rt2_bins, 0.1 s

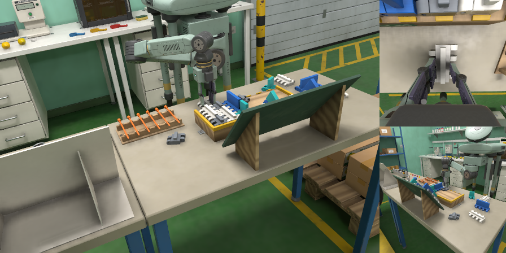R 458 -148 877, 0 0 -100, -2 -100 0, 32. Base. Camera 1553 -635 1462, -81 29 -51, 39 91 -10

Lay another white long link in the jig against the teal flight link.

0 128 128 128 128 128 128 254 128 128 128
